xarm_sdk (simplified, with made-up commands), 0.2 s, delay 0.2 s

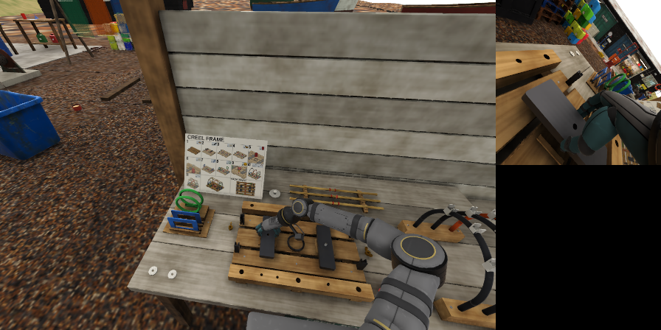R 466 147 71, 5 2 -100, -4 100 2, 48, tips 10 9 104, 13 69 105, 3 69 105. Base. Camera 25 170 812, 75 10 -65, 13 -99 0
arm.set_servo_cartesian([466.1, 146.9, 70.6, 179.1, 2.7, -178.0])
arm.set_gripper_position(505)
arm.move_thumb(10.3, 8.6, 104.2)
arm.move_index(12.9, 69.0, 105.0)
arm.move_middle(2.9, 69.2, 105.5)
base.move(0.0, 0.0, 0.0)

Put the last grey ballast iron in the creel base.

arm.set_servo_cartesian([466.1, 146.9, 61.3, 179.1, 2.9, -178.0])
arm.set_gripper_position(342)
arm.move_thumb(17.6, 62.4, 79.4)
arm.move_index(17.2, 32.6, 92.8)
arm.move_middle(2.9, 48.2, 98.5)
